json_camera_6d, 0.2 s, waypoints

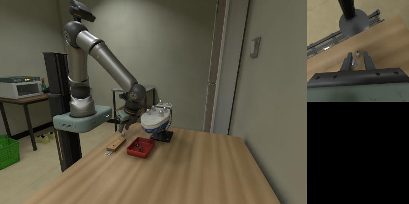R -149 135 698, -37 78 51, 64 -19 74, 30. Base. Camera 348, 1 -97 -25
{"arm": {"position": [-0.149, 0.135, 0.698], "rotation": [-0.673, -0.600, 0.432, 0.642, -0.186, 0.743], "gripper": 0.030}, "base": [0.000, 0.000, 0.000]}

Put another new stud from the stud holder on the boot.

{"arm": {"position": [-0.150, 0.139, 0.699], "rotation": [-0.673, -0.600, 0.433, 0.643, -0.185, 0.744], "gripper": 0.030}, "base": [0.000, -0.001, 0.000]}
